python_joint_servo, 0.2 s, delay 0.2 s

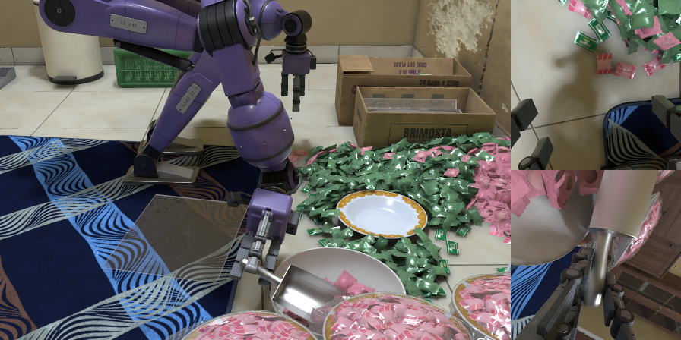R joints 44 51 -57 49 7 -85 63, 270 -683 139, -25 -94 -24, 9 -26 96, 19. L joints 33 19 -21 110 6 -91 33, 400 100 165, 0 0 -100, 0 -100 0, 128. Torso joints 19. Camera 276 -1444 745, 0 88 -47, 100 0 0
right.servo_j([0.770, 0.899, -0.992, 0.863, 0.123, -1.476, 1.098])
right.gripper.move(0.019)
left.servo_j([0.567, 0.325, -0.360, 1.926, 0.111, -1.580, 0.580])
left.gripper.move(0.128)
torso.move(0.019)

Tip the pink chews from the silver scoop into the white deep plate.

right.servo_j([0.769, 0.899, -0.991, 0.863, 0.122, -1.477, 1.102])
right.gripper.move(0.000)
